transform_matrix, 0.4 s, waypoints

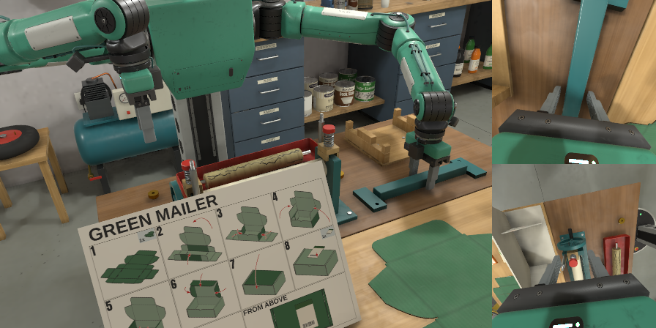R 641 -265 1098, 0 0 -100, -100 -1 0, 54. L 674 407 799, 0 0 -100, 100 1 0, 53. Base. Camera 1369 -317 1420, -82 28 -51, 36 93 -8
right matrix: 0.008 -1.000 0.000 0.641 -1.000 -0.008 0.000 -0.265 0.000 0.000 -1.000 1.098; gripper: 0.054
left matrix: -0.008 1.000 0.004 0.674 1.000 0.008 0.002 0.407 0.002 0.004 -1.000 0.799; gripper: 0.053
base: 0.000 0.000 0.000

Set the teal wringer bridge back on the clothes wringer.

left matrix: -0.007 1.000 0.005 0.674 1.000 0.007 0.004 0.407 0.004 0.005 -1.000 0.804; gripper: 0.000
